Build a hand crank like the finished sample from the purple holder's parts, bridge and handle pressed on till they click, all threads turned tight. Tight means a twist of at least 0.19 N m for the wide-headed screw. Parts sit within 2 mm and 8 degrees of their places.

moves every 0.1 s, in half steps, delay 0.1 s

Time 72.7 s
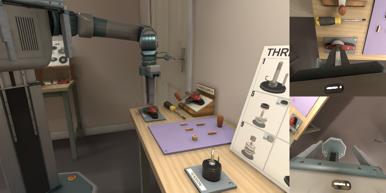C515 R433505369500600500434500425128e385448300 L506561444500600500539500408017e502478528

hold
hold
L497500499500500500483
hold
hold
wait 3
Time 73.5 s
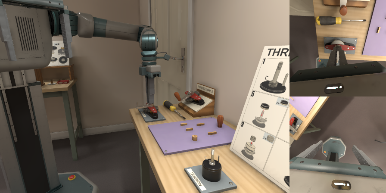C515 R433505369500600500434500425128e385448300 L506561444500600500540500408009e502478528

L497500499500526500500
L497502499499570498500e502496499
L497502499497610499500
L497502499497632499500
L497502499498638501500
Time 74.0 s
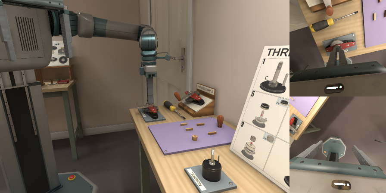C515 R433505369500600500434500425128e385448300 L506561444500600499491499400009e502477528

L497502499498640501500e502496496
L497502499498642501500
L497502499498642501500
L497502499498642501500
L497502499499642503500e507494488
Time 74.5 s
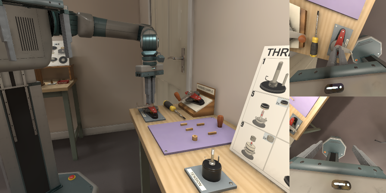C515 R433505369500600500434500425128e385448300 L506561444498600499411498455009e502476528

L497502499499642503500
L497502499500642500500
L497504499500642500500
L497508499500642500500
L497514499500642500500e507496488
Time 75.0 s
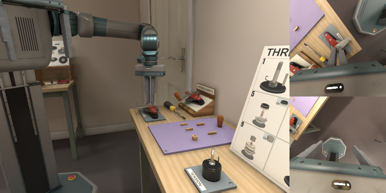C515 R433504369500600500434500425128e385448301 L506561444498600502415498552009e503475526

L497520499498642501500
L497526499500642500500
L497532499501642502500
L497536499501642502500
L498538501501642502500
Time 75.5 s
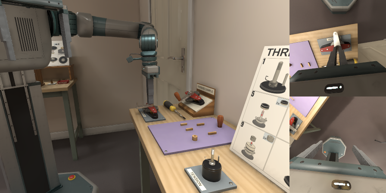C515 R432504369500600500434500425128e385448301 L506561444501600503500497600009e503474525

L498538501501642502500e502504496
L497538502501642502500e502500496
L497538502501642502500
L497538502501644502500
L497538502501620502500
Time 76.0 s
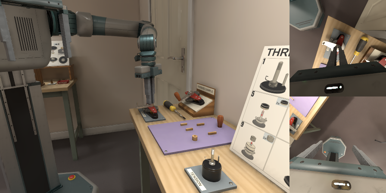C515 R432505369500600500434500425128e385448301 L506561444503600501585497553009e503473525

L495538503501576502500
hold
hold
hold
hold
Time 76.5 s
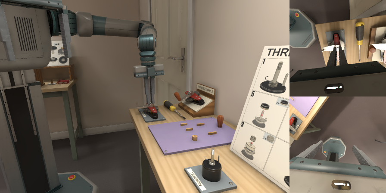C515 R432504369500600500434500425128e385448300 L506561443503600500597497523009e503473525

L496524505
L496512505
L496506505
L496502505
L496500505500502500500
L496500505500502500510
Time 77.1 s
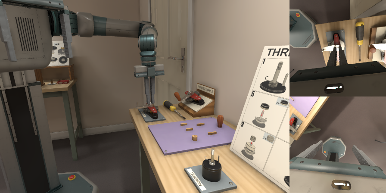C515 R433505369500600500434500425128e385448301 L506561443502600500597498523009e503473526

hold
hold
L497502502502502499500
hold
hold
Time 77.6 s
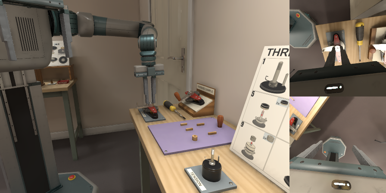C515 R433504369500600500434500425128e385448301 L506561444502600500597498523019e503472526

L497486499500498500500
L499474496500488500518
L509472485499462498500
L517480472499434498500
L525490462497410499500e517500460
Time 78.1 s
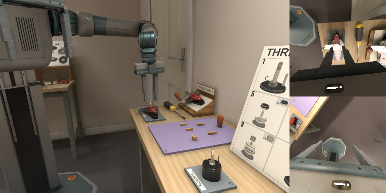C515 R433504369500600500434500425128e385448301 L507558442502600500592498540037e503472525

L527496458497398499500e519498456
L529498457497392499500
L529500457497392499500
L529498457497392499500
L529498457497392499500
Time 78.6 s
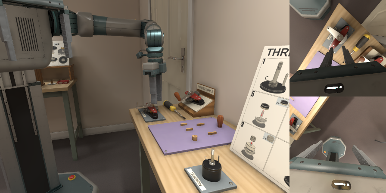C515 R433504369500600500434500425128e385448301 L514558433502600500538499592037e507472516

L529498457497392499500
L529498457499390498500e514508452
L532498457499392498500e514502452
L533498459499392498500
L537498459497392499500
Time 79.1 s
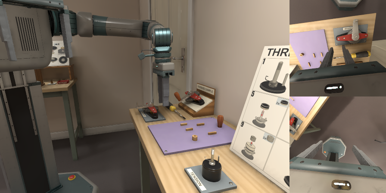C515 R433505369500600500434500425128e385448301 L521558424502600500461500592037e510474507

L540498459497392499500
L544498461497392499500
L548498464500394500500
L552496463500396500500e508506450
L556498465499396498500e508502447
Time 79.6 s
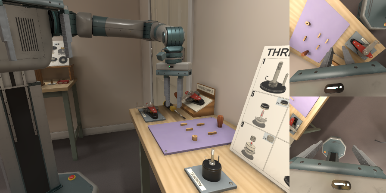C515 R433504369500600500434500425128e385448301 L531558416501600500407500537037e512476498

L559498466499396498500
L563498468499398498500
L565496467499398498500
L565496467499398498500
L565498467499398498500e503504436
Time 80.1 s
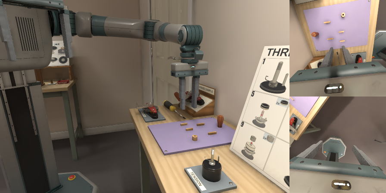C515 R433505369500600500434500425128e385448301 L545558409500600500407500463037e513477487

L566498469499398498500
L566498469499398498500
L566496469499398498500
L563496468500400500500
L560498470500404500500
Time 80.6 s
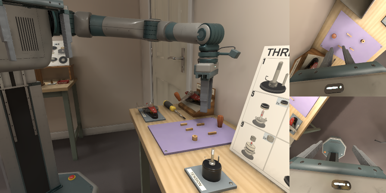C515 R433504369500600500434500425128e385448301 L559558402500600500457500410037e513478473

L552498473500416500500
L543498479501430497500
L529500486501452497500e490500444
L516504492501470497500
hold
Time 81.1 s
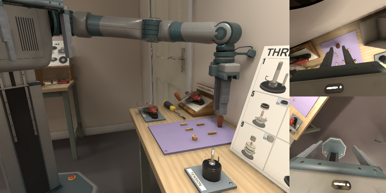C515 R433505369500600500434500425128e385448301 L568558398499600500503500400037e511479460

L502502499501494497500
hold
hold
L496496501500500500500
hold
hold
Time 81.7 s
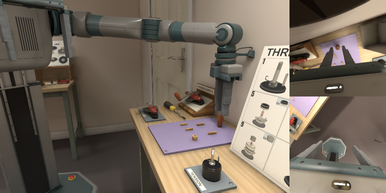C515 R433505369500600500434500425128e385448301 L569559398500600500506500400037e511479460

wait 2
L496508501
L497520502
L496534501
L496536501
L496532501
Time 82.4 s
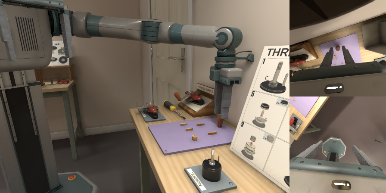C515 R433505369500600500434500425128e385448301 L569564398500600500506500400037e510482459

L497522502
L497512502
hold
hold
hold
L496498501500500500462
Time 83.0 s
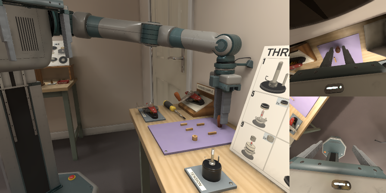C515 R433505369500600500434500425128e385448301 L569567398500600500506500400037e510484458

hold
hold
hold
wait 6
L496480501
L494460502
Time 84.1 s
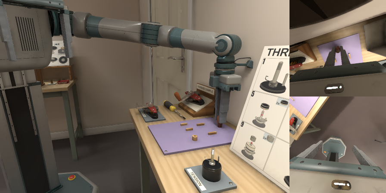C515 R433505369500600500434500425128e385448301 L569567398500600500506501400020e510483458

L486422504
L473396513e514446546
L444402527500502500500e517446577
L419424544500504500500
L394456558502504499500
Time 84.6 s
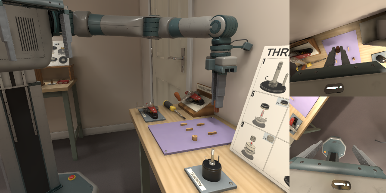C515 R433505369500600500434500425128e385448301 L562550401501600500505500400020e513474472

L376476567502506499500
L364490573
L356496576503506501500e490494612
L354498577503506501500
L353498578503506501500
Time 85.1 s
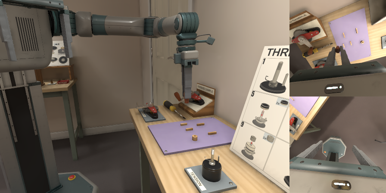C515 R433505369500600500434500425128e385448301 L535547416504600501501501400020e512472498

L353498578503506501500
L355500579503506501500
L357500577503506501500e479500566
L359500574503506501500e480500561
L372502567e482500545
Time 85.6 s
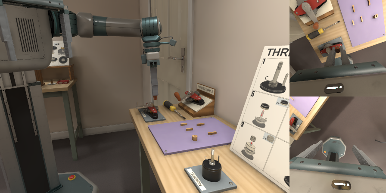C515 R433504369500600500434500425128e385448301 L505547432505600502497502400020e507472515

L392508557503504501500e487502535
L422516542
L453522524
L479522509
L492514503500500500500
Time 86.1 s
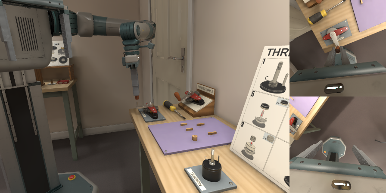C515 R433505369500600500434500425128e385448300 L490550441505600503495503400020e505473521

hold
hold
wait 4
L499498498
L501498497
hold
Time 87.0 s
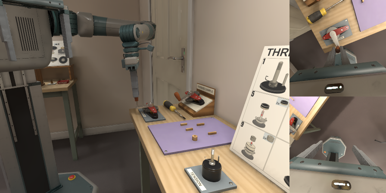C515 R433505369500600500434500425128e385448301 L490551441505600503495503400020e505473521

hold
hold
L497502502
L497506502500502500500
L497510502502514499500
L498512501503530501500
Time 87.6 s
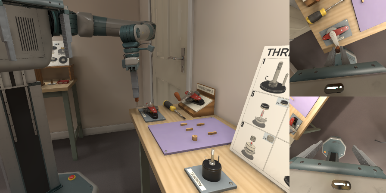C515 R433505369500600500434500425128e385448301 L490552441505600503495503400020e505474521

L498516501503542501500
L498520501503544501500
L498520501501532502500
L498520501
L498516501500506500500
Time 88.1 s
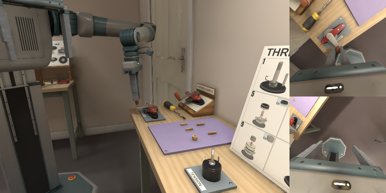C515 R433505369500600500434500425128e385448301 L490556441505600503469505405020e505475520

L497512499
hold
hold
hold
L497506499
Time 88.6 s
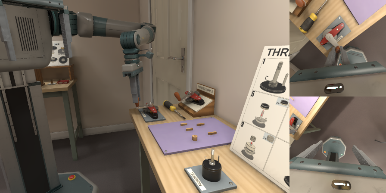C515 R433505369500600500434500425128e385448301 L490558441506600503468505405020e505476520

L498508501
L498512501
L498516501
L498520501
L498520501
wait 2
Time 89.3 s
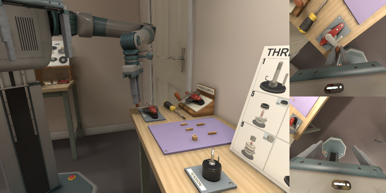C515 R433505369500600500434500425128e385448301 L490560441506600503467505406020e505477520

hold
hold
L497504499
L497498499
L497490499
L497484499
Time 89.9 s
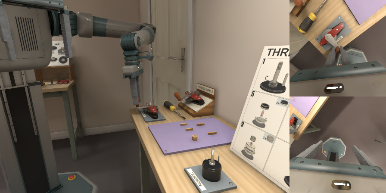C515 R433505369500600500434500425128e385448301 L491560441505600503468505405020e505477520

L496484501
L496486501
L494490502
hold
hold
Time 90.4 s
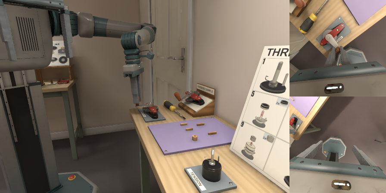C515 R433504369500600500434500425128e385448300 L491559441505600503468504405020e505476521

L493498500
L493504500502500499513
L493506500
hold
hold
hold
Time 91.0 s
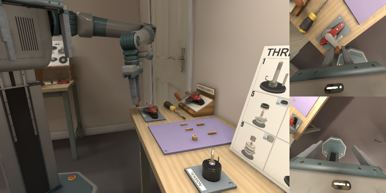C515 R433504369500600500434500425128e385448301 L490560441506600503468505405033e505477520

hold
hold
L497480499
L499456498
L500418493e504466499
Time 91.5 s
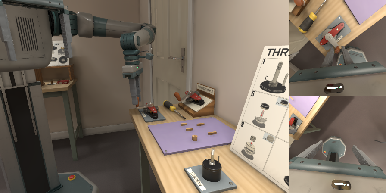C515 R433505369500600500434500425128e385448301 L490557441505600503468505405033e505476520

L503390479498500501540e508452487
L509396441498500504540
L516420401497500507540
L518450383497500507511
L519466391497500507500
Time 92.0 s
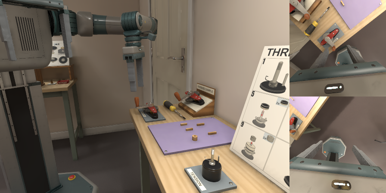C515 R433504369500600500434500425128e385448301 L493539428503600502468502405080e510469509

L512476420
L506484448498500504500
L501490473
hold
hold
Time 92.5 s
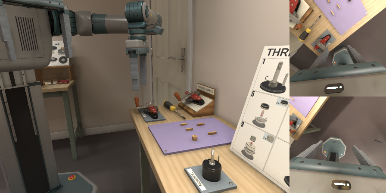C515 R433504369500600500434500425128e385448301 L495536416500600501468501405080e512468499

hold
hold
hold
hold
hold
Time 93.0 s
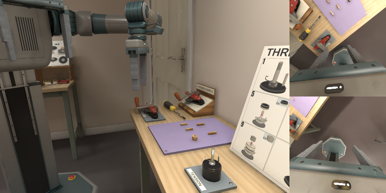C515 R433505369500600500434500425128e385448301 L495536416500600501468501405080e512468499

hold
hold
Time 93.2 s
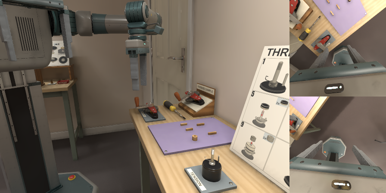C515 R433505369500600500434500425128e385448301 L495536416500600501468500405080e512468499

hold
hold
hold
hold
hold
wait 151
done
